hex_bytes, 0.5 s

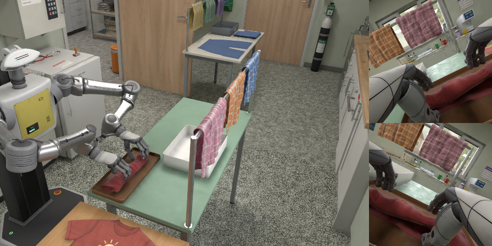R -255 991 1171, 43 90 -1, 81 -40 -42, 55, tips 13 15 134, 25 86 135, 6 87 135, -12 87 131. L -199 991 1300, 31 90 -31, -87 40 29, 55, tips 13 -15 134, 25 -87 136, 7 -87 135, -12 -86 131. Base. Camera 1847, 2 51 86, 100 -4 0

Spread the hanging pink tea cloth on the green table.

8007FE7E280080080079380280B7F28008008008008008008008008008038007E5800800800788800800800800800800800800800800800800800800800
